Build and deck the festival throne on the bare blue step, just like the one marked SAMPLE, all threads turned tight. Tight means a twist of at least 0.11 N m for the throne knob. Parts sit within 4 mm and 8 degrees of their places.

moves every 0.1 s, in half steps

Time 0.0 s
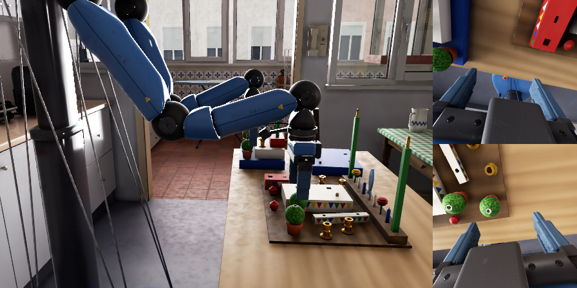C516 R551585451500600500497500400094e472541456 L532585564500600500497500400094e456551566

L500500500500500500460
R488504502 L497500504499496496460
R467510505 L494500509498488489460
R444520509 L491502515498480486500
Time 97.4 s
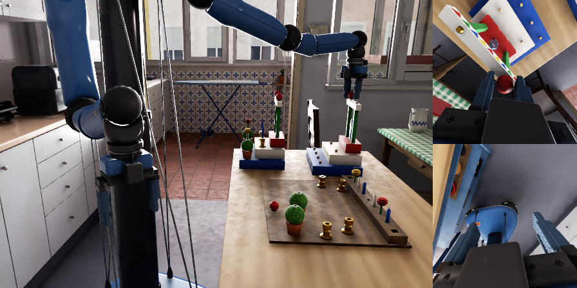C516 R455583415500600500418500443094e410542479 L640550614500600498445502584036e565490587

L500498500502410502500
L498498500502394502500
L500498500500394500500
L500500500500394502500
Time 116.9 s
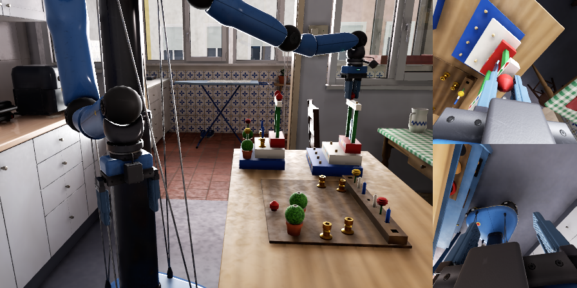C516 R455583415500600500418500443094e410542479 L640551614500600498597501525027e565490587

L500500500500606498500
L500500500500606498500
L500500500500606498500
L500498500498606498500
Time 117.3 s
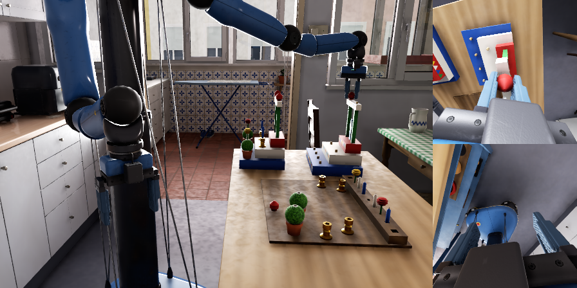C516 R455583415500600500418500443094e410542479 L640551614500600499584500446027e565490587

L500500500498608498500
L500500500500608498500
L500500500500606498500
L500500500498606498500
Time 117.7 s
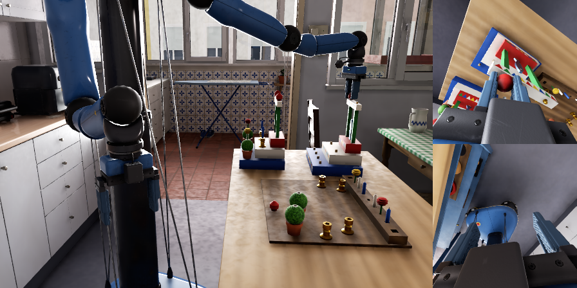C516 R455583415500600500418500443094e410542479 L640551614500600499527499404027e565490587

L500498500498606498500
L500498500498608498500
L500498498498608498500
L500498498498606498500
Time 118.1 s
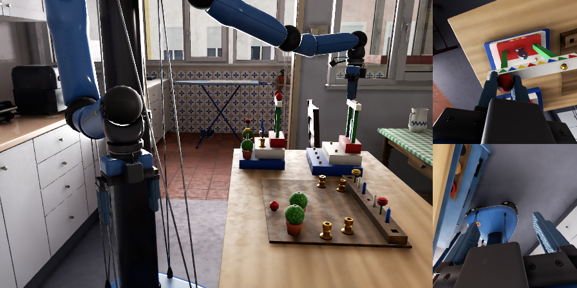C516 R455583415500600500418500443094e410542479 L640551614500600499440499420027e565490587

L500500500500606498500
L498500500500606498500
L500498500500606498500
L500498500500608498500
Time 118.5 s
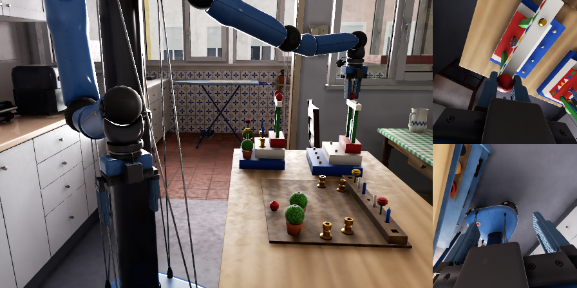C516 R455583415500600500418500443094e410542479 L640551614500600499402500480027e565490587

L500498500498608498500
L500500500498606498500
L500498500500606498500
L500498500500600498510
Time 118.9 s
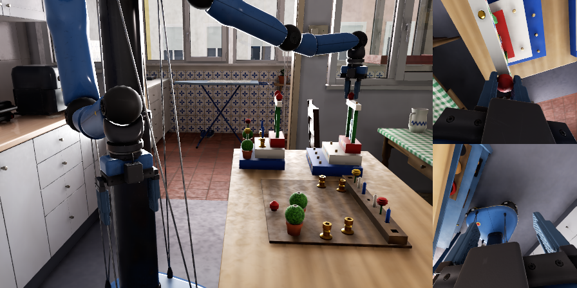C516 R455583415500600500418500443094e410542479 L639551614499600499425500566027e565490587

L502498500498562498500
L502498500498520498500
hold
L498502500
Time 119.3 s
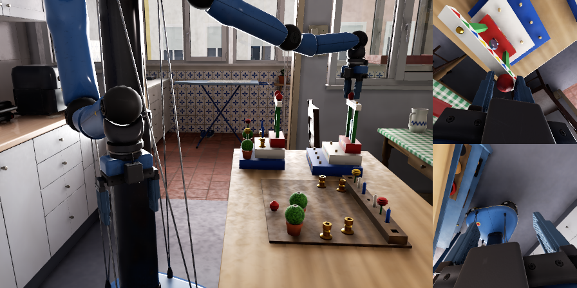C516 R455583415500600500418500443094e410542479 L640551614499600498446501584037e565490587

hold
hold
hold
L500498500500454500500
